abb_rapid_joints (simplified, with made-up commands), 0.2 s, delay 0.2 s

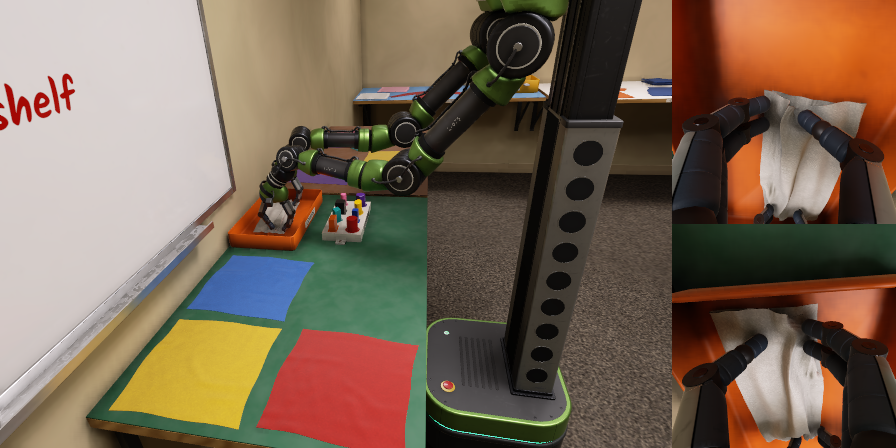R joints -11 38 56 -7 -54 -170, 747 -107 25, -1 0 -100, -100 -4 1, 34, tips 0 -25 146, 12 25 147, -12 26 147. L joints -14 32 65 -14 -59 -159, 714 86 25, 0 0 -100, 100 7 0, 27, tips 0 22 145, 12 -21 146, -12 -21 146. Torso joints 599. Base. Camera 251 1170 614, 22 -86 -46, -97 -22 -6
T_ROB_R: MoveAbsJ [-10.6,37.9,55.7,-6.7,-54.1,-169.5], v10, fine, tool0;
T_ROB_R: g_MoveTo 33.6;
T_ROB_R: Set_thumb [0.0,-24.9,145.5];
T_ROB_R: Set_index [11.5,25.4,147.3];
T_ROB_R: Set_middle [-11.5,26.2,147.3];
T_ROB_L: MoveAbsJ [-14.0,32.4,64.9,-13.6,-59.3,-158.8], v10, fine, tool0;
T_ROB_L: g_MoveTo 26.5;
T_ROB_L: Set_thumb [0.0,22.3,144.9];
T_ROB_L: Set_index [11.5,-21.3,146.0];
T_ROB_L: Set_middle [-11.5,-21.3,146.0];
Set_torso [599.0];
Set_base [0.0,0.0,0.0];

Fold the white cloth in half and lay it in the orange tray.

T_ROB_R: MoveAbsJ [-10.8,38.9,56.1,-7.6,-55.4,-168.3], v30, fine, tool0;
T_ROB_R: g_MoveTo 41.9;
T_ROB_R: Set_thumb [0.0,-29.8,145.5];
T_ROB_R: Set_index [11.5,28.8,147.1];
T_ROB_R: Set_middle [-11.5,29.4,147.1];
T_ROB_L: MoveAbsJ [-13.7,34.3,64.0,-12.9,-60.2,-160.0], v40, fine, tool0;
T_ROB_L: g_MoveTo 41.9;
T_ROB_L: Set_thumb [0.0,30.6,145.3];
T_ROB_L: Set_index [11.5,-29.2,146.2];
T_ROB_L: Set_middle [-11.5,-29.3,146.3];
Set_base [0.0,0.1,0.0];
